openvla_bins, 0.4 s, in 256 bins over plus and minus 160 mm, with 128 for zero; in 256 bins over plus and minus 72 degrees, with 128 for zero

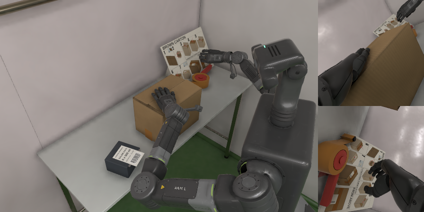R 283 -282 1546, -22 -25 94, -97 7 -22, 39, tips 15 19 124, 22 73 125, 4 73 125, -12 73 121, -28 76 109. L 39 16 1215, -10 40 91, 25 90 -37, 28, tips 50 -106 75, 27 -143 96, 4 -154 102, -18 -145 97, -40 -122 85. Base. Camera 1705, -2 -77 -64

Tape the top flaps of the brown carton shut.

172 105 176 107 139 172 111 128 128 128 128 128 128 128 128 128 128 128 128 128 128 128 128 137 130 122 130 128 73 128 128 128 127 128 128 128 128 128 128 128 128 128 128 128 128 128 128
